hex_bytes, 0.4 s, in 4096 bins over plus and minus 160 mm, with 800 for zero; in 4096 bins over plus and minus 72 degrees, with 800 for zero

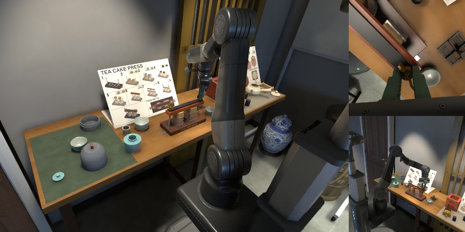R 181 526 971, 0 100 0, 1 0 100, 17. Base. Camera 1472, 4 56 83, 100 -7 0

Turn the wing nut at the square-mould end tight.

8077FF8018037FAD95FFF800800800
